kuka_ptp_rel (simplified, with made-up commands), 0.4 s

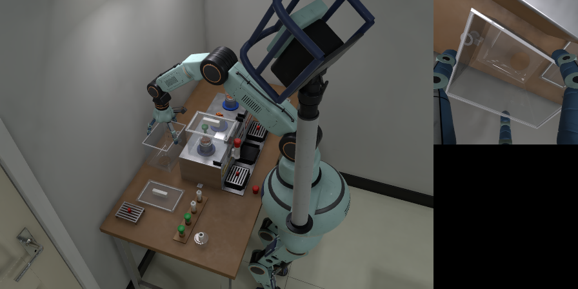R joints 10 47 79 1 49 -97, 584 -101 906, 0 0 -100, 5 100 0, 140, tips 0 -79 148, 68 38 147, -67 38 147. Torso joints 308. Base. Camera -87 936 2078, 26 -64 -72, -93 -36 -2

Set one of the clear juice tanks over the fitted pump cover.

PTP_REL {A1 1.21, A2 -8.05, A3 -1.67, A4 -0.42, A5 9.55, A6 1.96}
GRIP(125.1)
